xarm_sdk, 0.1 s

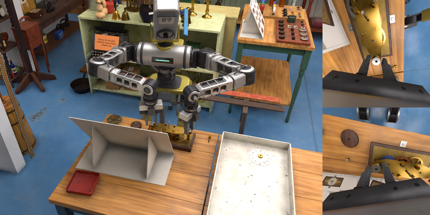R 416 2 92, 0 1 -100, -30 95 0, 32. L 434 191 92, 0 0 -100, -87 49 0, 32. Base. Camera 1556 278 1049, -79 -16 -59, -19 98 0
right.set_servo_cartesian([415.6, 1.7, 91.6, 179.7, 0.3, -162.3])
right.set_gripper_position(249)
left.set_servo_cartesian([433.8, 190.7, 91.7, 180.0, 0.1, -119.1])
left.set_gripper_position(249)
base.move(0.0, 0.0, 0.0)

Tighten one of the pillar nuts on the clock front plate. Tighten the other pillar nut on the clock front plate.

right.set_servo_cartesian([415.6, 1.8, 91.6, 180.2, 0.1, -133.8])
left.set_servo_cartesian([433.8, 190.7, 91.7, 180.0, 0.1, -90.6])
